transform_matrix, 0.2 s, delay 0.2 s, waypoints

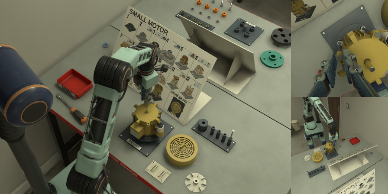R 498 188 179, 0 0 -100, -22 -97 0, 16. Base. Camera -240 -492 1458, 46 42 -78, 69 -73 1
matrix: 0.975 -0.224 -0.003 0.498 -0.224 -0.975 -0.004 0.188 -0.002 0.005 -1.000 0.179; gripper: 0.016
base: 0.000 0.000 0.000

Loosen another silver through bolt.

matrix: 0.389 -0.921 -0.001 0.498 -0.921 -0.389 -0.006 0.189 0.005 0.003 -1.000 0.179
